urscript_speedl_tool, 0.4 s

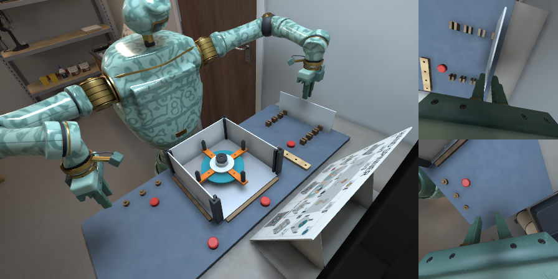R -339 453 332, 0 100 0, 31 0 -95, 30. L 350 496 805, 0 100 0, 79 0 62, 15. Base. Camera 1452, -9 65 76, 99 13 0

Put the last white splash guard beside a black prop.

speedl(in_tool([0.000, 0.000, 0.000, 0.00, 0.00, 0.00]), a=5) # right
rq_move(185) # right
speedl(in_tool([-0.003, 0.000, 0.045, 0.00, 0.00, 0.00]), a=5) # left
rq_move(220) # left
set_base([0.000, 0.000, 0.000])
